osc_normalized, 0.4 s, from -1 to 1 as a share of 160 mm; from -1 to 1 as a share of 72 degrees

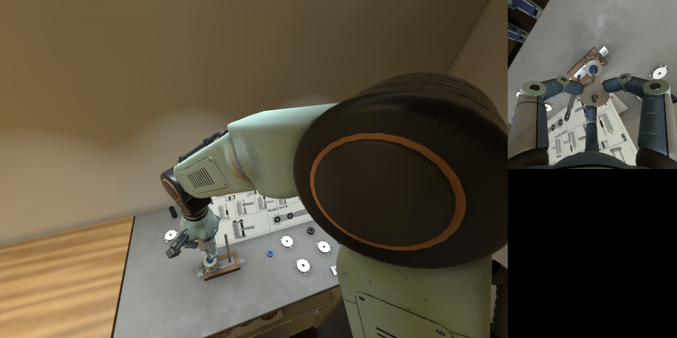R 372 225 1019, 0 0 -100, 95 31 0, 35, tips 0 -23 132, 24 12 132, -23 12 132. Base. Camera 54 184 1534, 74 -24 -63, -30 -95 0

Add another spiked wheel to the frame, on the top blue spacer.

[-0.001, -0.001, -0.279, 0.000, 0.000, 0.000, 0.52, 0.000, -0.036, 0.013, 0.079, 0.028, 0.032, -0.090, 0.034, 0.049, 0.000, 0.000, 0.000]
